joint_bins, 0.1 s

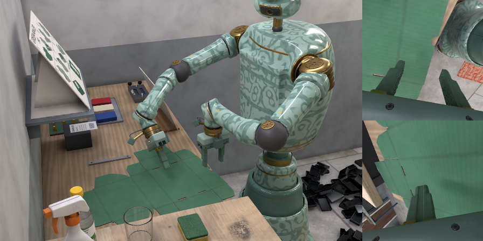R joints 78 7 -91 50 135 -70 44, 543 56 72, -14 61 -78, 4 -78 -62, 0. L joints 76 31 -93 116 102 -104 34, 369 95 70, -1 0 -100, -100 -9 1, 60. Torso joints 350. Base. Camera 982 1261 917, -34 -82 -46, -92 39 -2

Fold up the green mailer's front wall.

123 120 131 112 128 126 119 1 123 127 128 122 124 132 122 139 128 128 128 128
